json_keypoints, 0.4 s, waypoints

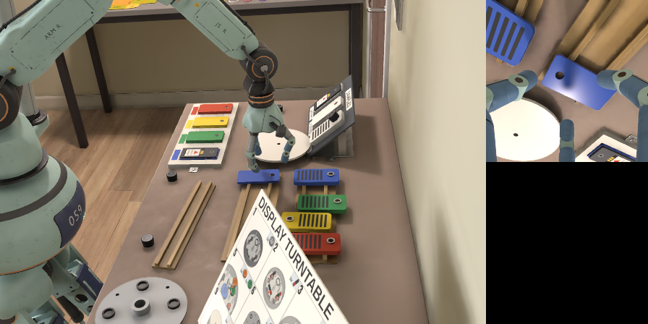R 507 193 71, 0 0 -100, -100 -4 0, 71, tips 0 -43 147, 38 22 147, -38 21 147. Base. Camera 659 -982 803, -15 84 -53, 99 12 -10
{"arm": {"points": [507.3, 192.9, 191.1, 552.1, 195.2, 70.9, 461.6, 191.7, 71.2], "thumb": [0.0, -43.1, 146.8], "index": [37.6, 21.9, 146.8], "middle": [-37.5, 21.5, 146.7]}, "base": [0.0, 0.0, 0.000]}

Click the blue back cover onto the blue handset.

{"arm": {"points": [505.0, 191.0, 147.3, 550.2, 193.3, 27.2, 458.9, 189.8, 27.5], "thumb": [0.0, -43.9, 146.8], "index": [37.9, 22.1, 146.8], "middle": [-37.3, 22.2, 146.8]}}
